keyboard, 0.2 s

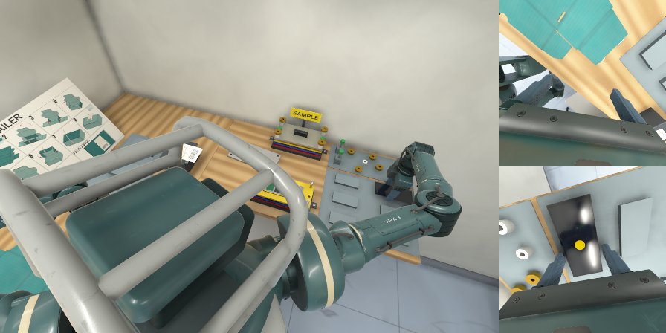R 554 781 531, -1 100 -1, -33 -2 -95, 70. L -375 656 303, 0 100 0, -19 0 98, 110. Base. Camera 1654, 2 77 63, 100 -2 0

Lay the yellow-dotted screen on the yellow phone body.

R> x11
